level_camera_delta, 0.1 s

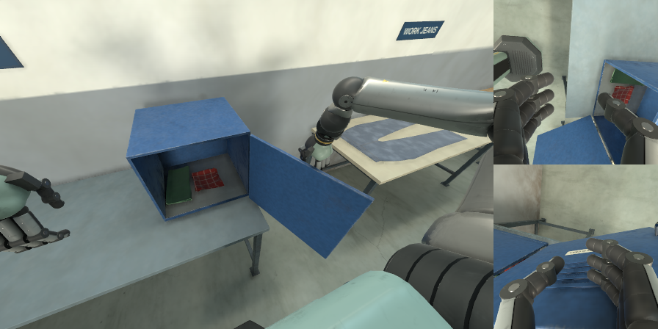R 243 453 505, -2 97 26, 58 22 -78, 28, tips 0 -24 145, 23 22 146, 0 22 147, -23 22 146. L -394 315 185, -7 98 17, -37 -18 91, 56, tips 0 38 145, 23 -36 147, 0 -36 147, -23 -36 147. Base. Head -22 42. Camera 868, 0 67 74, 100 0 0

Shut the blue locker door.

R492500488500505502501t500500500i500500500m500500500r500500500 L500500500500500500501t500500500i500500500m500500500r500499499 B500500500 E501500
